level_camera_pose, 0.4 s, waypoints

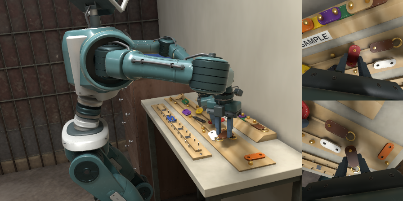R 229 423 899, 1 100 0, 77 -1 -64, 31. L 234 439 1073, 26 96 6, -28 13 -95, 31. Base. Camera 1283, -3 29 96, 100 9 0
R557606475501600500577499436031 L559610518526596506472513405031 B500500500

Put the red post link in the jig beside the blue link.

R542606478500600500598500479000 L535605542514599502431512429000
